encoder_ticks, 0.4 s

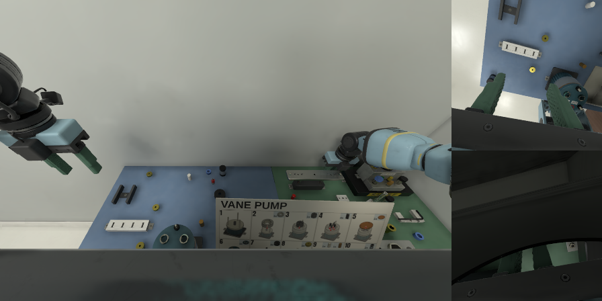R joints 88 46 -116 55 103 -53 8, 542 -471 25, 11 0 -99, -1 -100 0, 14. L joints 117 74 -93 126 -76 99 -125, 325 338 325, 0 -1 -100, 3 -100 1, 60. Torso joints 517. Base. Head 0 46. Camera 93 0 623, 70 0 -72, 0 -100 0
3048,2572,725,2676,3225,1450,2139,14,3379,2891,987,3480,1183,3171,620,60,517,0,0,2048,2048,2570

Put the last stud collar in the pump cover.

3140,2629,734,2778,3185,1374,2186,0,3379,2891,987,3480,1183,3171,620,60,517,0,0,2048,2048,2569
